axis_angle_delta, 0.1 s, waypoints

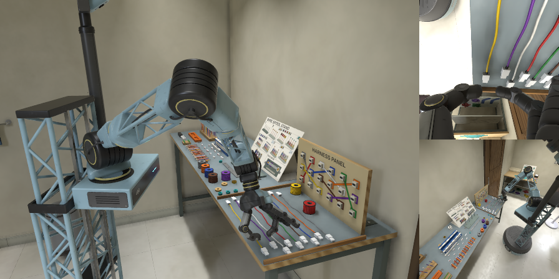R 617 -25 53, 24 -34 -91, 88 48 6, 25, tips 0 -25 157, 30 125 157, 0 23 160, -30 124 157. Base. Camera 555 -997 719, -12 95 -29, 99 11 -4

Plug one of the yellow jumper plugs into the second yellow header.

position: 0.3 -0.7 -0.6; rotation: -0.08 -0.12 -0.99 3.2; gripper: 2.5; thumb: 0.0 0.0 0.0; index: 0.0 0.0 0.0; middle: 0.0 0.0 0.0; ring: 0.0 -0.1 0.1
base: 0.0 0.0 0.0
